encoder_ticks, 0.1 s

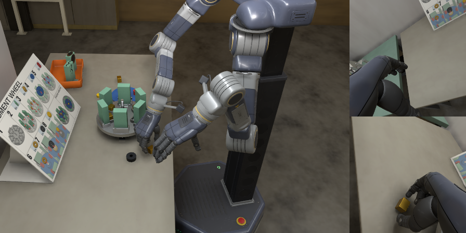R joints 2 36 -83 81 15 -59 47, 372 147 26, -9 2 -100, 78 62 -5, 24, tips 15 20 125, 15 74 125, 6 44 74, -10 40 66, -22 39 60. L joints 75 32 -21 120 46 -115 -22, 341 420 274, 0 0 -100, -100 0 0, 96, tips 15 12 123, 21 -106 124, 4 -106 125, -13 -107 122, -28 -104 102. Torso joints 662. Base. Camera 527 1099 987, -19 -74 -64, -98 22 4
2071,2453,1107,2973,2213,1375,2578,24,15,20,125,15,74,125,6,44,74,-10,40,66,-22,39,60,2901,2410,1813,3409,2571,734,1800,96,15,12,123,21,-106,124,4,-106,125,-13,-107,122,-28,-104,102,662,0,0,2048

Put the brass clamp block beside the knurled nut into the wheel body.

2071,2453,1107,2974,2213,1374,2578,16,15,26,125,15,69,125,6,44,74,-11,40,66,-21,40,59,2901,2410,1813,3409,2571,734,1800,96,15,12,123,21,-106,124,4,-106,125,-13,-107,122,-28,-104,102,662,0,0,2048
